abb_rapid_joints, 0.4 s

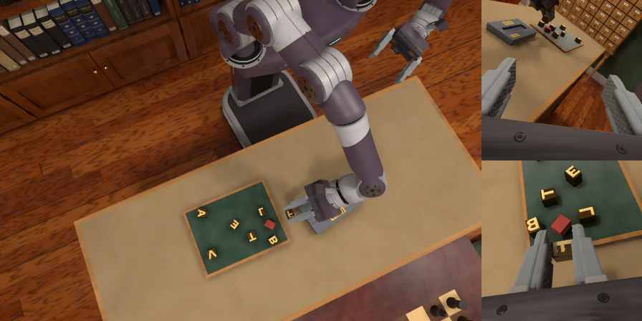R joints -8 41 42 50 128 -76 135, 519 -294 90, -12 -79 -61, -98 17 -2, 25. L joints 46 -4 84 92 -115 -89 -153, 299 144 152, 36 -93 -8, -87 -36 33, 94. Torso joints 657. Base. Camera 546 -451 959, -24 12 -96, 48 88 -1
T_ROB_R: MoveAbsJ [-8.2,41.5,41.5,49.5,128.4,-76.2,135.3], vmax, fine, tool0;
T_ROB_R: g_MoveTo 24.5;
T_ROB_L: MoveAbsJ [45.7,-4.4,83.9,91.6,-115.0,-89.1,-152.9], vmax, fine, tool0;
T_ROB_L: g_MoveTo 94.0;
Set_torso [657.1];
Set_base [0.0,0.0,0.0];

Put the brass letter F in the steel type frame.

T_ROB_R: MoveAbsJ [-19.4,45.4,39.9,47.0,127.7,-75.4,134.5], vmax, fine, tool0;
T_ROB_R: g_MoveTo 0.0;
